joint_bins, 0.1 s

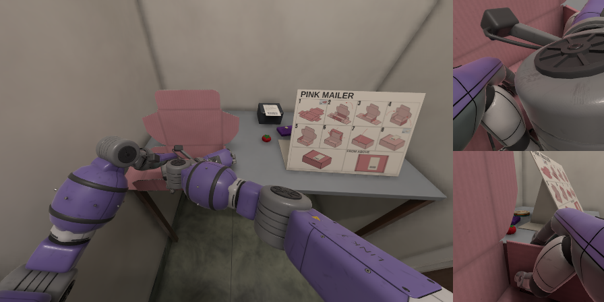R joints 85 -13 -82 54 -14 -111 145, 605 31 39, 68 -20 -70, 15 -90 40, 4, tips 17 29 123, 21 50 123, 4 47 121, -13 52 121. L joints 46 31 -7 111 46 -88 22, 493 193 31, -19 -30 -94, -98 12 15, 93, tips 16 7 123, 21 -101 126, 4 -102 126, -13 -103 122. Torso joints 372. Base. Head 4 44. Camera 183 4 475, 72 4 -69, 6 -100 0

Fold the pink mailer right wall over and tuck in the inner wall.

128 127 128 126 128 128 129 0 128 129 128 128 127 127 127 129 129 128 128 128 128 128 128 128 128 128 128 242 128 128 128 128 128 128 128 128 128 128 128 128 128 128 128 128 128 128
